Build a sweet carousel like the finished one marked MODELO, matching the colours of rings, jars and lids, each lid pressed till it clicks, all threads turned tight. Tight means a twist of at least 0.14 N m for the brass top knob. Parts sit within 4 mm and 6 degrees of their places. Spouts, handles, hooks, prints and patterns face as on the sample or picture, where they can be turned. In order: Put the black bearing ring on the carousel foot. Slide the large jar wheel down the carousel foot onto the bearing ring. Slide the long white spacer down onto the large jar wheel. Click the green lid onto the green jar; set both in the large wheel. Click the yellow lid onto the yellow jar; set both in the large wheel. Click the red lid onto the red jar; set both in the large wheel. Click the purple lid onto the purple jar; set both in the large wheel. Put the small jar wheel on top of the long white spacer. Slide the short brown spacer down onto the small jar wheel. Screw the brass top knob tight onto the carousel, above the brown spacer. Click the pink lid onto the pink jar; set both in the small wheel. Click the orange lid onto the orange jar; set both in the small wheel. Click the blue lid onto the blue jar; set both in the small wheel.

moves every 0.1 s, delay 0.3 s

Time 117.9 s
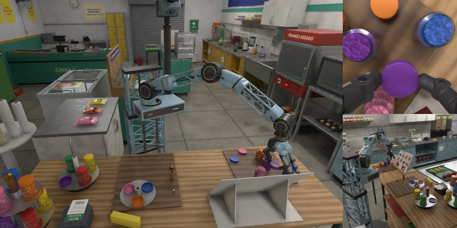C526 R650686479510599504550499413047t500464676i530606671m500534678r470610669e562571545

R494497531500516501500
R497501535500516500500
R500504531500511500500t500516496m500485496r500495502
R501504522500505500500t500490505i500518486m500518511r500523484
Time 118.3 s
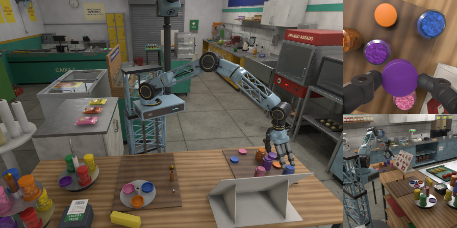C526 R647679486510599503528500404022t500472674i530606672m500518673r470604672e560562551

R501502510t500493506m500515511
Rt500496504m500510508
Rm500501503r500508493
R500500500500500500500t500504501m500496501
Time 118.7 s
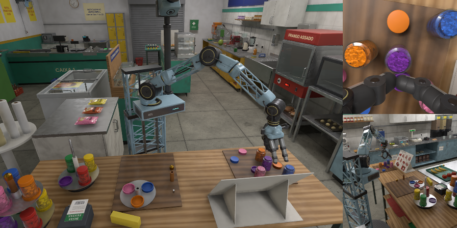C526 R647680497511599501515500401002t500482672i530614666m500508673r470611668e561556561

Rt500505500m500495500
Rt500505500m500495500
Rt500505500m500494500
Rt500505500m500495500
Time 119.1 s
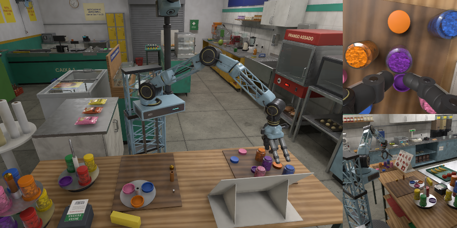C526 R647680497511599501515500401010t500480676i530624657m500514678r470624657e561556561

R498500499500498500500t500498500m500506500
R495501499500493499500t500493500m500511500
R493502498500484499500t500489500m500515500
R492503497501475498500t500488500m500514500
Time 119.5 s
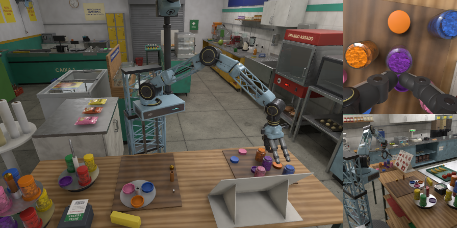C526 R647680497511599501516500401000t500485676i530625657m500508678r470625657e561556561

R493503497501469498500t500488500m500513500
R494503497502466498500t500487500m500512500
R495502498502465498500t500487500m500512500
R495502498502464498500t500487500m500512500
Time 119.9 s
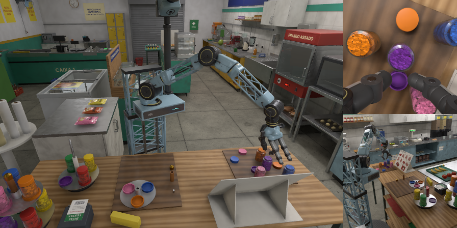C526 R645681497512599504540499408025t500475676i530625657m500523678r470625657e558555557

R495503497502464499500t500488500m500512500
R496502498502465499500t500491500
R497503498503465499500
R497503498503465499500
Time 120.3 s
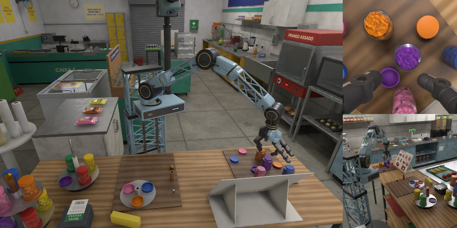C526 R642682496509599513583500444056t500459676i530625657m500539678r470625657e554557545

R497503497503465499500
R497503498503465500500
R497504498502465500500e506519492
R497503498502465501500
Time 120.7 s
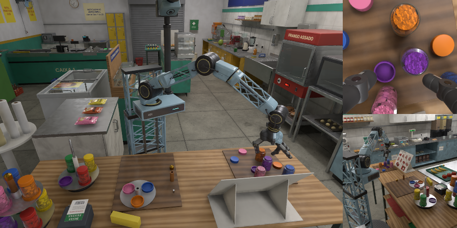C526 R641683495503598518599500484066t500454676i530625657m500543678r470625657e553562539

R497503499502465501500
R497503499502465501500
R497503498502465501500
R497502499502465502500
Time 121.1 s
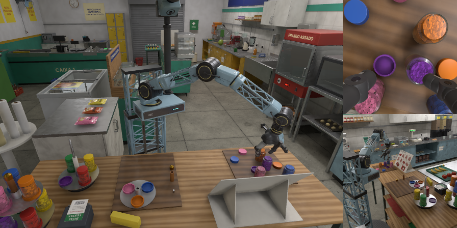C526 R639685495491598520592500539066t500454676i530625657m500544678r470625657e555571535

R497503500502465502500
R497503500501465502500
R496503500501465502500
R496502500500465502500
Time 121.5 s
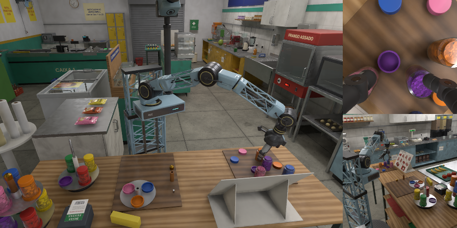C526 R638686494481597517567500574066t500454676i530625657m500544678r470625657e556575534

R496502499500465503500
R496502500500465503500
R495503501500465503500
R495502501499465502500
